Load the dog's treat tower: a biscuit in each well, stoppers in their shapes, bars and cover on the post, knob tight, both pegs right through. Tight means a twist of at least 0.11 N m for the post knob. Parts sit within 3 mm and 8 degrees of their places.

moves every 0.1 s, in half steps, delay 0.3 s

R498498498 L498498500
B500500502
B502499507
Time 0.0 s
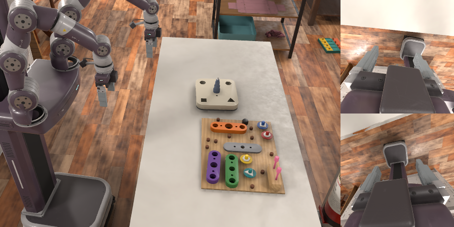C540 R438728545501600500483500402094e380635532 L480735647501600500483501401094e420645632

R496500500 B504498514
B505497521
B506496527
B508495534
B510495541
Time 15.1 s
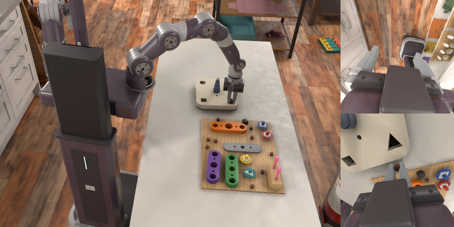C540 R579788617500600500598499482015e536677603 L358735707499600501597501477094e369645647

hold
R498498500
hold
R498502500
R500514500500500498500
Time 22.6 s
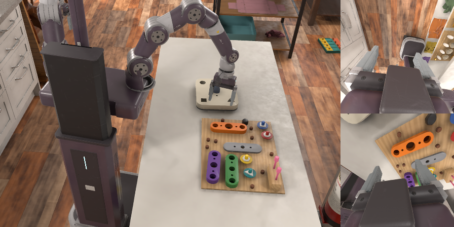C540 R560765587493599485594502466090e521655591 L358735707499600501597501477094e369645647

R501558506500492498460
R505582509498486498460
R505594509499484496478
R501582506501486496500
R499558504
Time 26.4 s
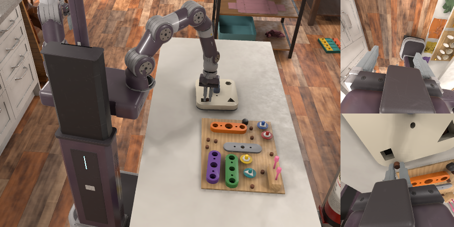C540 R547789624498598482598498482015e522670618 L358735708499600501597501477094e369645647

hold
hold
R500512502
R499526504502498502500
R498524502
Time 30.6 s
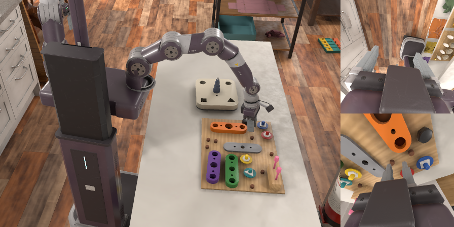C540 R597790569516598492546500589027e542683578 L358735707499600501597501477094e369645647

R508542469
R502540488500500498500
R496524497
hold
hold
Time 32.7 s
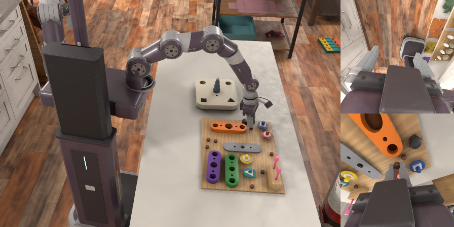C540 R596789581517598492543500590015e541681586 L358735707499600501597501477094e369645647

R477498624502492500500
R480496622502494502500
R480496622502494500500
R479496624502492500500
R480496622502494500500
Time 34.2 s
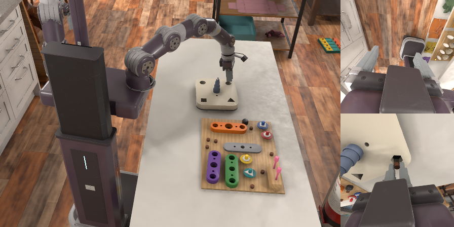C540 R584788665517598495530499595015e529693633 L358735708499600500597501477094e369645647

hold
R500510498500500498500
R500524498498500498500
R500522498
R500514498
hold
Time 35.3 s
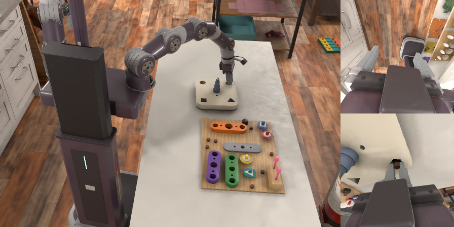C540 R585793665518598495530499595015e530697633 L358735707499600501597501477094e369645647

hold
hold
R499494496
R501480480
R506466458502500502500
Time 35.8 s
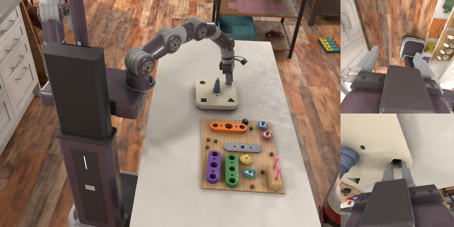C540 R585793665518598495530499595024e530697633 L358735707499600500597501477094e369645647

R511474421503500504500
R515492389503502508503
R518500377503502508500
R519502375501502508500
R517502375501502508500
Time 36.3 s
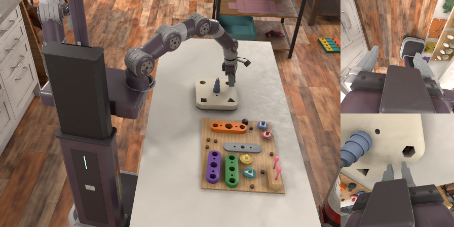C540 R587789649514599497531498595027e533688624 L358735707500600500597501477094e369645647

R516500377503502508500
R516500377503502508500
R517502375501502508500
R518502377501502508500
R518500383501502506500
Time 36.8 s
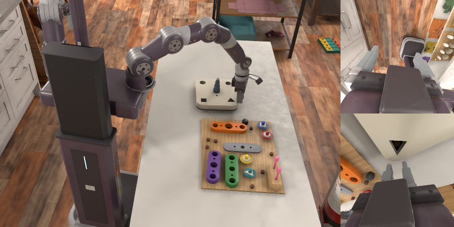C540 R592789618507600500532498595027e539685607 L358735707500600500597501477094e369645647

R512498407499502504500
R507500432
R505498464
R499498490
R498498498500500500500
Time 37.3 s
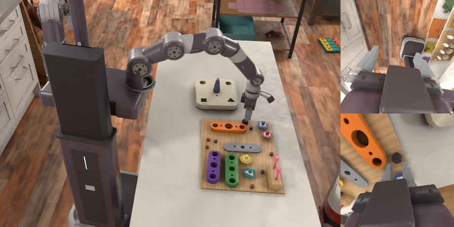C540 R597790588501600501534499594027e544688588 L358735707499600501597501477094e369645647

hold
hold
R509516479498500500500
R517536462
R512542469
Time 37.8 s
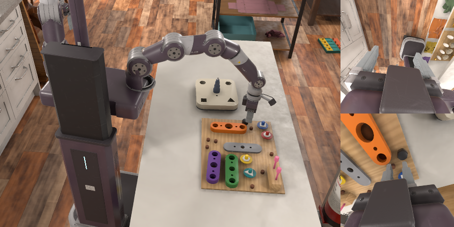C540 R597790585501600501534499594027e544688585 L358735707499600501597501477094e369645647

R504538488500500500500
R498522498
hold
hold
R498498500500500500486
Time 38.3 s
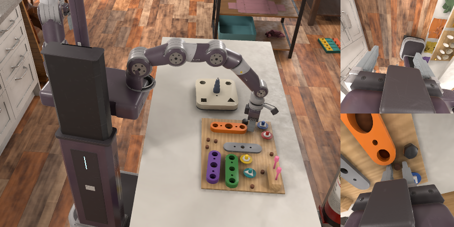C540 R600800580500600500534500594027e547699582 L358735707499600501597501477094e369645647

hold
hold
hold
hold
hold
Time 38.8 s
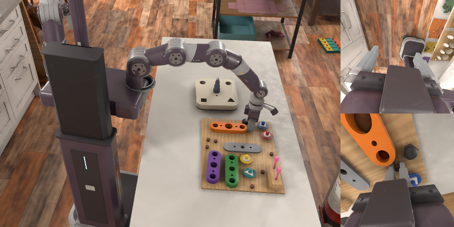C540 R600800580500600500534500594015e547699582 L358735707499600501597501477094e369645647

R498470500
R496440503
R487414520
R474406541
R459420565
R446444586
R441464595500498500500
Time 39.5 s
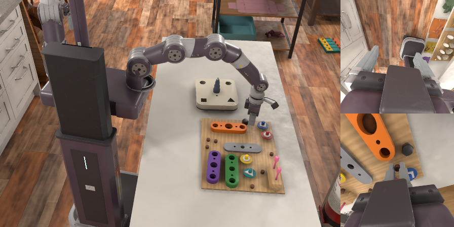C540 R599789582501600500534500594015e544689583 L358735707499600501597501477094e369645647

R438474599
R438478601
R438480601
R438478601502498502500
R436478600
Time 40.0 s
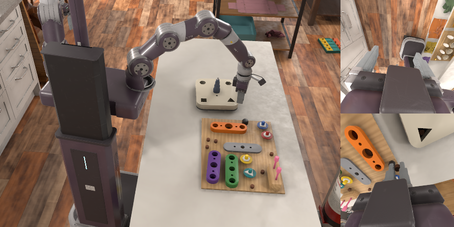C540 R585775605502600499533500594015e534671597 L358735707499600501597501477094e369645647

R436478600
R438480599
R438482599502498502500
R438486601
R440504599502498500500
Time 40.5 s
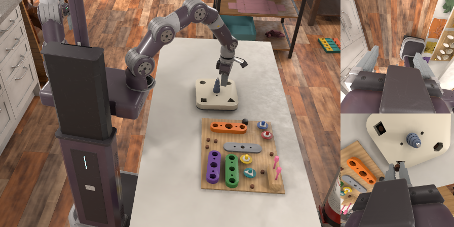C540 R567770636501600500532500595015e522663615 L358735707499600501597501477094e369645647

R443528593
R454560573
R469584550
R482582528
R493562509502498500500e515540526 Le500502502
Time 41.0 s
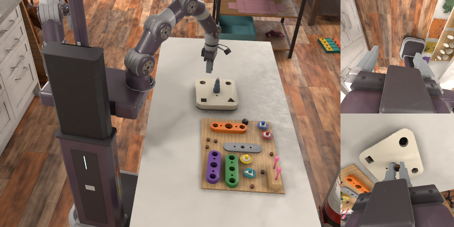C540 R551772662501600500531500595015e515668630 L358735707499600501597501477094e369645647

R496532501
R498510500
hold
hold
R498512500502500500500
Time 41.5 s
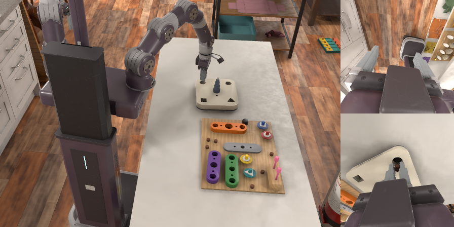C540 R548789667500600500530500595015e517678636 L358735707499600501597501477094e369645647

R498526500
R500522500
R498512498
R498506498
hold
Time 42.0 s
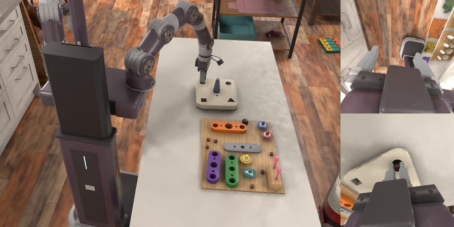C540 R548792668500600501530499595015e518681637 L358735707500600500597501477094e369645647

hold
hold
R498498498500500500509
hold
hold
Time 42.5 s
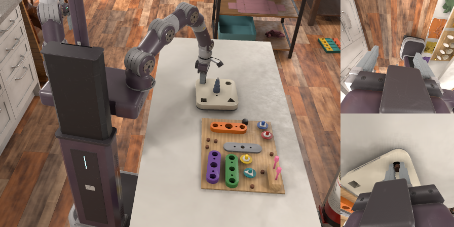C540 R548794668500600501530499595015e519682637 L358735707500600500597501477094e369645647

hold
R500480498
R500450498500502498500
R506420489
R516400474498502498500
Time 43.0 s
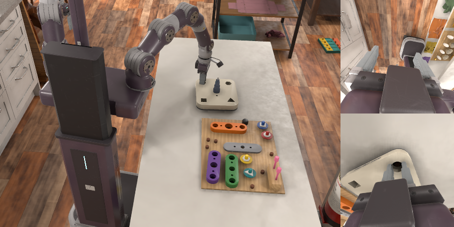C540 R548793667500600501530499595024e519681637 L358735707499600500597501477094e369645647

R530400454497504496500
R547420432497504496500
R560452413497504496503
R568480402497504496500
R570504398497504494500
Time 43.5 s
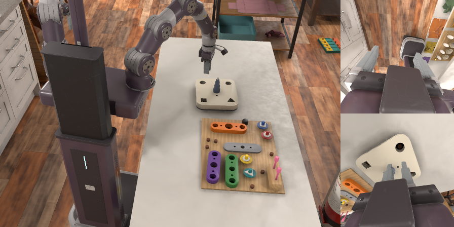C540 R554769658504600500533498594024e515663626 L358735707500600500597501477094e369645647

R570518398497504494500
R568524398497504496500
R568526398497502496500
R568526398497502494500
R568524398497504494500
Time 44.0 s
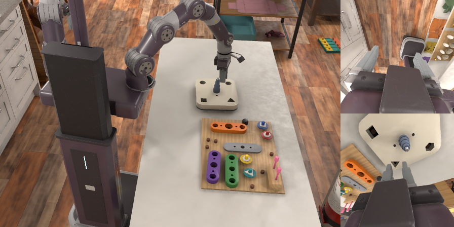C540 R571769634508600498536499593027e523662614 L358735707500600500597501477094e369645647

R570526398497504494500
R570526398497504494500
R568526398497502494500
R568526398497502494500
R568526398
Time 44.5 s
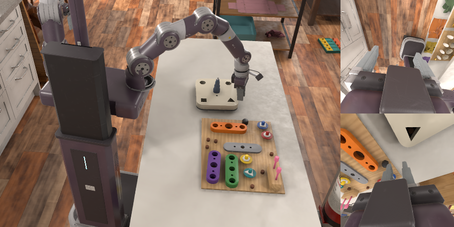C540 R593777604512599496539499592027e536673597 L358735707500600500597501477094e369645647

R568524398499504494500
R558522411
R544518429499502496500
R528510453
R511502479
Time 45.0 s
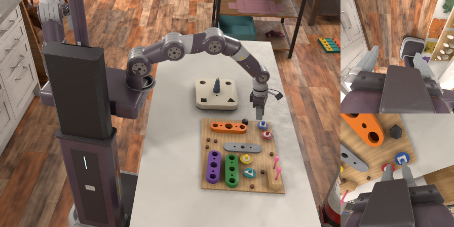C540 R611784578515599495541499591027e545689583 L358735707499600500597501477094e369645647

hold
hold
hold
R509518477498500498500
R516536458
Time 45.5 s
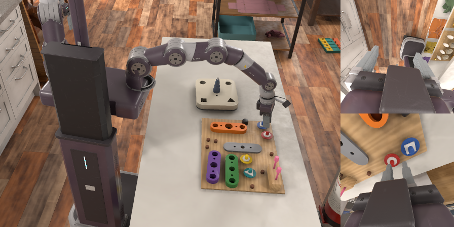C540 R615786572516598494541499591027e546694580 L358735707499600500597501477094e369645647

R510538467
R504528486
R498520498
R496512501
R498504500
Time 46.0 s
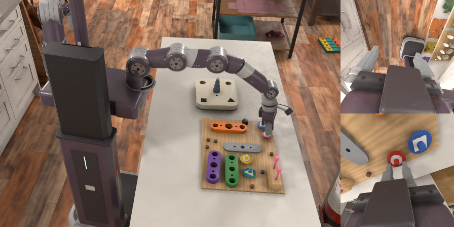C540 R617793566517598493541499591027e547702577 L358735707499600501597501477094e369645647

hold
hold
R498498500500500500480
hold
hold
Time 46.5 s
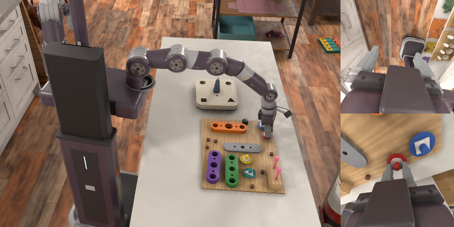C540 R617796566517598493541499591027e548705576 L358735707499600501597501477094e369645647

hold
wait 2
R491472509
R481448524
R461446553
R442456583
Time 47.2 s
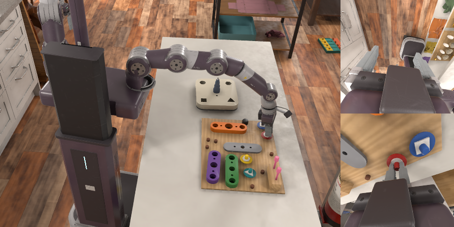C540 R617795566517598493541499591014e548706577 L358735707499600501597501477094e369645647

R433462594500500502500
R431464596
R433464596
R433464596
R431464594
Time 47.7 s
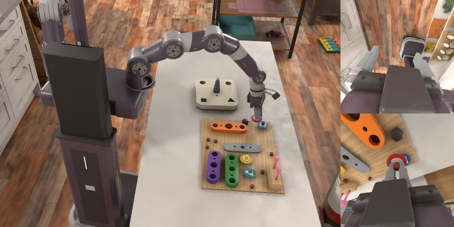C540 R604783585518598492541500591014e543684586 L358735707499600501597501477094e369645647

R431462596
R433462594
R431464594
R431466594
R433464596
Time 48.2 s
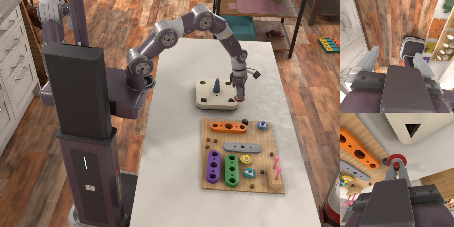C540 R585773614518598492541500591014e529667604 L358735707499600501597501477094e369645647

R433464594
R433466594
R430474598
R433488596502502502500
R435516590
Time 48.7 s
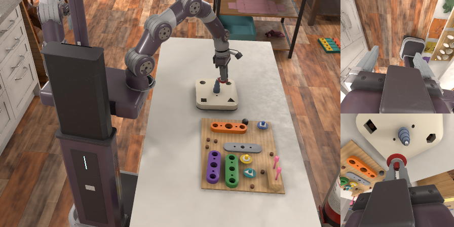C540 R569765638518598493541499591014e519660615 L358735707499600501597501477094e369645647

R442548583
R457578563
R470596540
R483586518
R491566505
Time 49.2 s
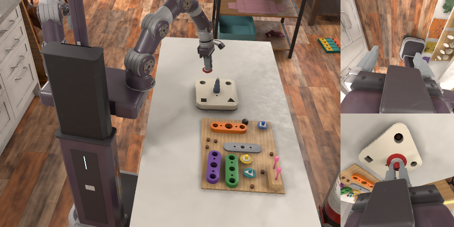C540 R552770662517598492542500591014e510663629 L358735707499600501597501477094e369645647

R496534499
hold
hold
hold
R500502498
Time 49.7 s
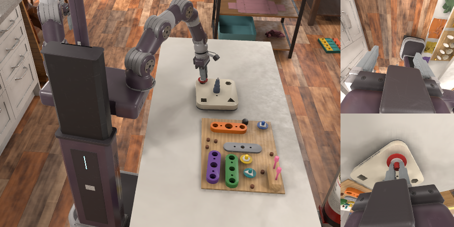C540 R549787667516598493542499591014e512676638 L358735707499600501597501477094e369645647

R500506498500502498500
R500508498
R500510498500500500500
R498510498
R498508498
R498508498
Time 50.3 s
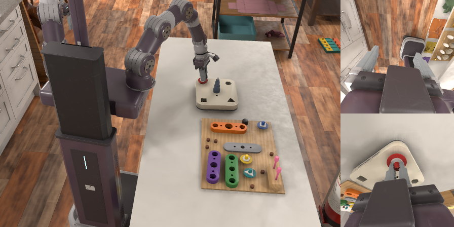C540 R549789667517598493543499590014e513678639 L358735707500600500597501477094e369645647

hold
hold
hold
R500498500500500500513
hold
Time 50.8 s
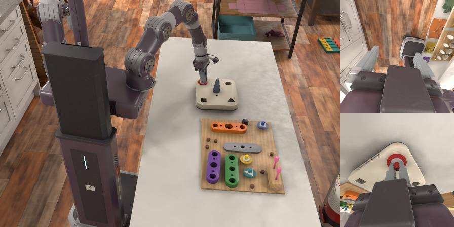C540 R549791667517598493543499590014e513679639 L358735707500600500597501477094e369645647

R498498498
hold
R500484498
R500458498
R503428490498502498500
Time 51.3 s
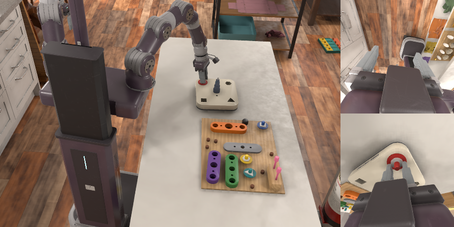C540 R549791667517598493543499590027e513679639 L358735707500600500597501477094e369645647

R513406480497504496500
R530406460495504493500
R551428434495506493500
R564462414493508493500
R571494407493506491500
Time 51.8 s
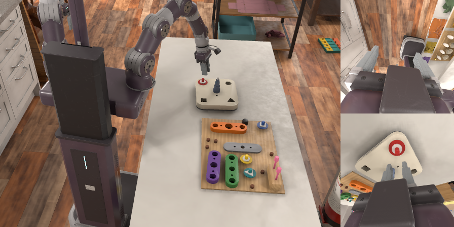C540 R552774663519598492544499590027e510669634 L358735707500600500597501477094e369645647

R573514405495506491500
R574522403495506491500
R571524405495506491500
R571526405495506491500
R571526405495504491500
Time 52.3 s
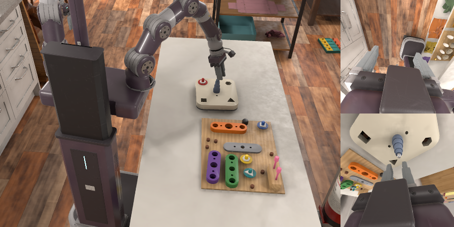C540 R572771637526596485550500587027e519665620 L358735707500600500597501477094e369645647

R571526405495504491500
R571524405495506491500
R574524403495506491500
R574524403495504491500
R571524407497502492500
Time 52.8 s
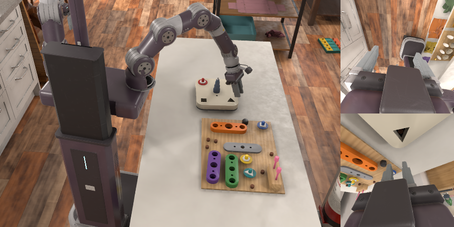C540 R592778611531593480554500584027e531673608 L358735707500600500597501477094e369645647

R562520417497502492500
R547516434
R530508460
R513502482
hold
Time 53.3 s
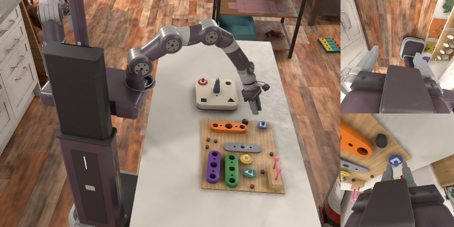C540 R609785588535591477557500582027e541684595 L358735707499600500597501477094e369645647

hold
hold
R518516484
R534534472500502498500
R525536479
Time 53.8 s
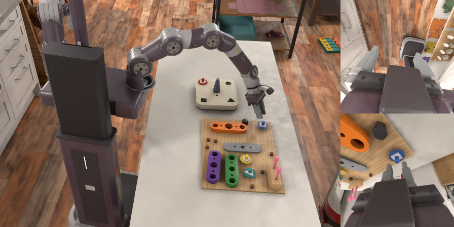C540 R611785586535591476557499582027e542685594 L358735707499600500597501477094e369645647

R509528493
R500518498
R498510500
R498506500
hold
